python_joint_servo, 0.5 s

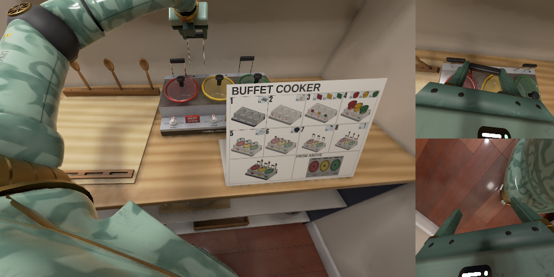R joints 30 32 -122 56 -135 22 -118, 83 -324 407, -26 0 -97, -1 100 0, 110. L joints 116 52 -92 86 85 -91 89, 679 394 1139, 68 30 -67, 43 -90 3, 65. Torso joints 278. Base. Head 30 50. Camera 157 38 1309, 56 32 -77, 50 -87 0
right.servo_j([0.517, 0.558, -2.128, 0.978, -2.352, 0.384, -2.054])
right.gripper.move(0.110)
left.servo_j([2.027, 0.903, -1.602, 1.497, 1.489, -1.580, 1.547])
left.gripper.move(0.065)
torso.move(0.278)
base.move(0.000, 0.000, 0.000)
head.move(0.524, 0.873)

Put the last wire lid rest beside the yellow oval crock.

right.servo_j([0.517, 0.557, -2.128, 0.978, -2.351, 0.383, -2.055])
left.servo_j([1.980, 0.760, -1.640, 1.397, 1.418, -1.612, 1.687])
left.gripper.move(0.059)
